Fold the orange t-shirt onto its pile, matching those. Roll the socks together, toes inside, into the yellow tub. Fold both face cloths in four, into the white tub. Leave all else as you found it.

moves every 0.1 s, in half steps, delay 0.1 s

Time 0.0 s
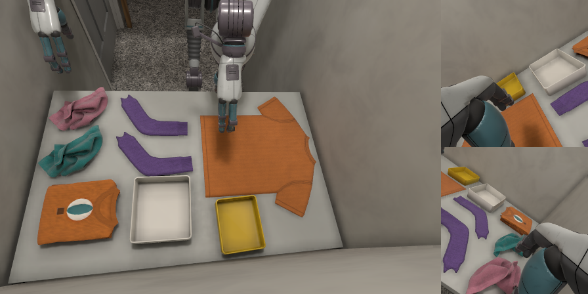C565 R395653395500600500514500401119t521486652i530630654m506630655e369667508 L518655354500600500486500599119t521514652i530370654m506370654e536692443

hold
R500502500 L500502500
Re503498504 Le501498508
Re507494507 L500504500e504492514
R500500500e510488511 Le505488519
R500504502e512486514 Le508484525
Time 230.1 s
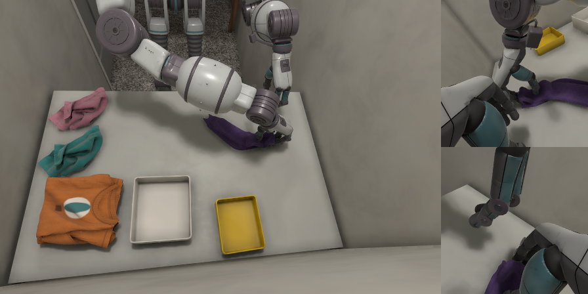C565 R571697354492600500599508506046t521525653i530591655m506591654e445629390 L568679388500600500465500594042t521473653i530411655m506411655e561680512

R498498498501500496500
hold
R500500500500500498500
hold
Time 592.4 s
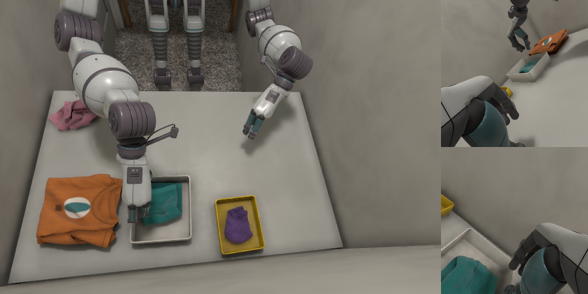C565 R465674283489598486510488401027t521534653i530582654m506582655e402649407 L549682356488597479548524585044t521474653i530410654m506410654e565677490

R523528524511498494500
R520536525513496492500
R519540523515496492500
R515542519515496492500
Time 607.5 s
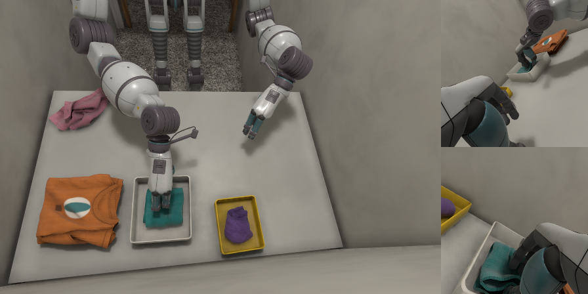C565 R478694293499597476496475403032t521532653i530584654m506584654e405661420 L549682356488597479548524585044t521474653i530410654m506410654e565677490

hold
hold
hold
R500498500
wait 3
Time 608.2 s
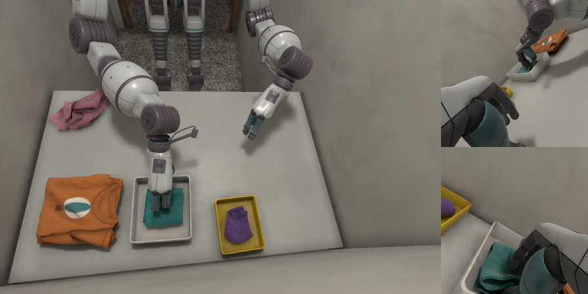C565 R478694293499597476496475403032t521532653i530584654m506584654e405661420 L549682356488597479548524585044t521474653i530410654m506410654e565677490

R500492502502500500500
R499484504504500499500
R499476504504498499500
R497472504506498501500e492488487
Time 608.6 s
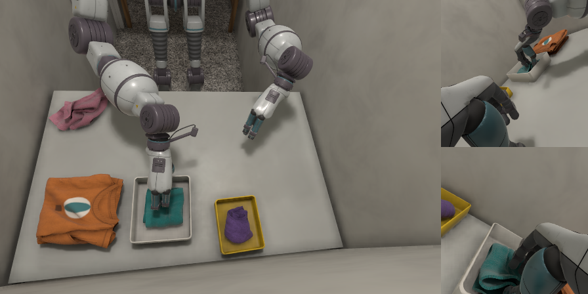C565 R478691293499597477496477403032t521532653i530584654m506584654e405661420 L549682356488597479548524585044t521474653i530410654m506410654e565677490

R498466502506498501500e493484483
R498462500508498499500
R496462499508496503500
R490460497507494507500
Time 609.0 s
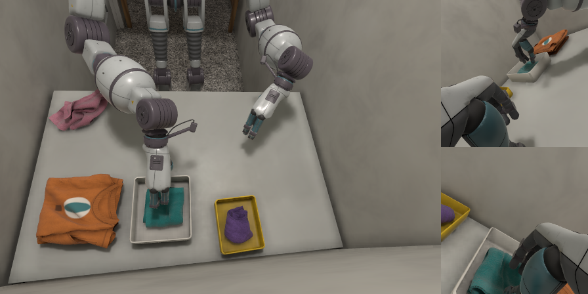C565 R477686294499598481497481402032t521532653i530584654m506584654e404658417 L549682356488597479548524585044t521474653i530410654m506410654e565677490

R484462496505492509500
R479466493505490509500
R475470492503492509500
R479476491503492507500
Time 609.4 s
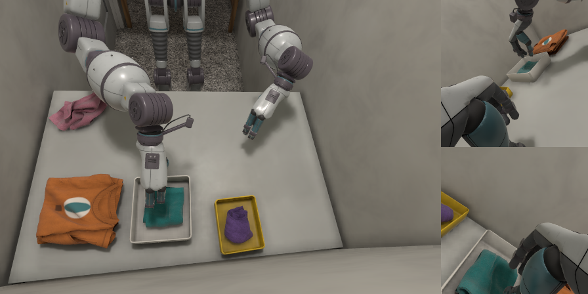C565 R474677293494599484505485401032t521532653i530584654m506584654e401654413 L549682356488597479548524585044t521474653i530410654m506410654e565677490

R483484493501494506500
R485486494501496504500
R490492497
R496496497
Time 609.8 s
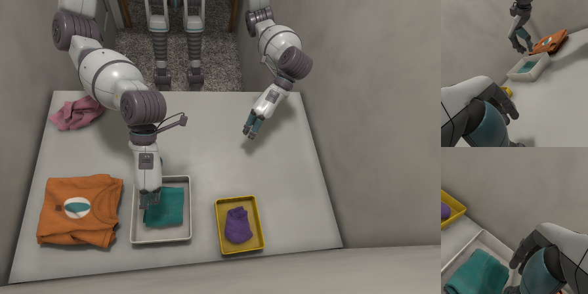C565 R470674292491598485509486401032t521532653i530584654m506584654e399652411 L549682356488597479548524585044t521474653i530410654m506410654e565677490

hold
hold
hold
Re517514509
Re541530522
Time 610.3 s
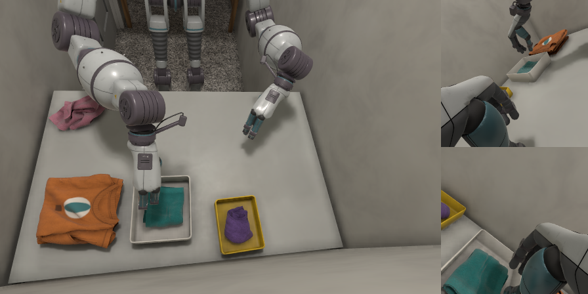C565 R470674292491598485509486401032t521532653i530584654m506584654e399651410 L549682356488597479548524585044t521474653i530410654m506410654e565677490

Re558538531
R502498500e564534530
R502500500500500502500e566532530
R502502500e568528531
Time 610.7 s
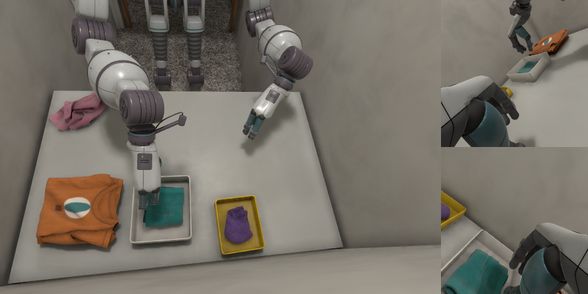C565 R470673292492599485509486401032t521532653i530584654m506584654e409658415 L549682356488597479548524585044t521474653i530410654m506410654e565677490

Re570524529
Re572520529
R502502502e574518529
Re554510520
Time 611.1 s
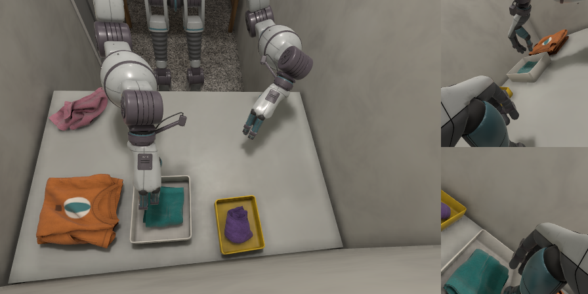C565 R470674291491599486509486401032t521532653i530584654m506584654e423663421 L549682355488597479548524585044t521474653i530410654m506410654e565677490

hold
hold
R498502500
hold
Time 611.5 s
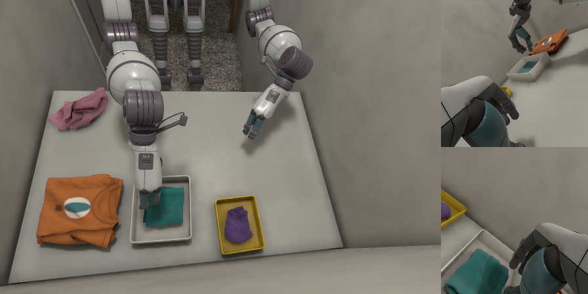C565 R470674292491599485509486401032t521532653i530584654m506584654e430664424 L549682356488597479548524585044t521474653i530410654m506410654e565677490

hold
R497498508e486504502
R489498521500500502500e461508506
R481500532499500504500e440510509
